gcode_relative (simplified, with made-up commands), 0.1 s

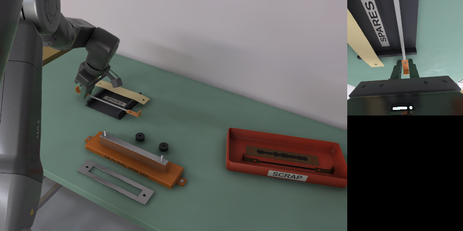R 627 -301 31, 35 24 -91, -55 83 0, 18. Camera -251 -117 666, 66 -40 -64, -48 -88 6

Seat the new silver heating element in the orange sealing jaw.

G91 G1 X0.0 Y0.0 Z0.0 A0.0 B0.0 C0.0 S0.0
